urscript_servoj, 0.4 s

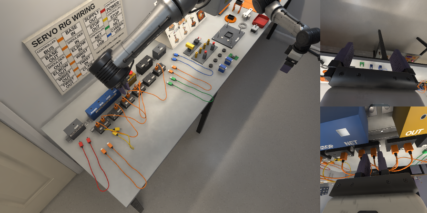R joints -28 60 -103 91 -69 -69 147, -203 -409 863, 38 -1 -93, -1 100 -1, 22. L joints 11 25 -32 105 27 -99 36, 402 198 944, 0 0 -100, 0 -100 0, 94. Torso joints 570. Base. Camera 340 -798 1760, -32 40 -86, 79 62 0
servoj([-0.4941, 1.0482, -1.7928, 1.5845, -1.2108, -1.2024, 2.5584]) # right
rq_move(196) # right
servoj([0.1842, 0.4317, -0.5634, 1.8246, 0.4684, -1.7331, 0.6215]) # left
rq_move(0) # left
set_torso([0.570])
set_base([0.000, 0.000, 0.0000])

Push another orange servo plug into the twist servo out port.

servoj([-0.4033, 1.1425, -1.8250, 1.9785, -0.8287, -1.1065, 2.1449]) # right
servoj([0.1842, 0.4310, -0.5639, 1.8217, 0.4676, -1.7305, 0.6207]) # left
set_torso([0.571])
set_base([0.000, 0.000, -0.0001])
